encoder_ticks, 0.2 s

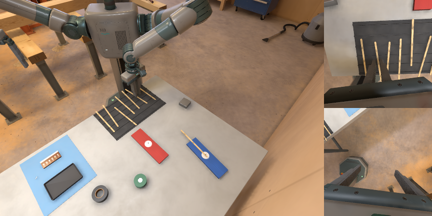R joints -4 119 22 113 -56 93 -149, 420 -459 1088, 0 0 -100, 0 -100 0, 128. L joints 125 28 -124 128 -72 60 132, 455 121 887, -1 0 -100, 72 -69 0, 15. Torso joints 579. Base. Camera 1165 210 1608, -63 5 -77, 8 100 0
2005,3407,2299,3336,1409,3104,351,128,3474,2366,638,3500,1226,2735,3549,15,579,0,0,2048

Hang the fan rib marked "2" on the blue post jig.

2005,3407,2299,3336,1409,3104,351,128,3453,2359,624,3503,1194,2718,3566,15,579,0,0,2048
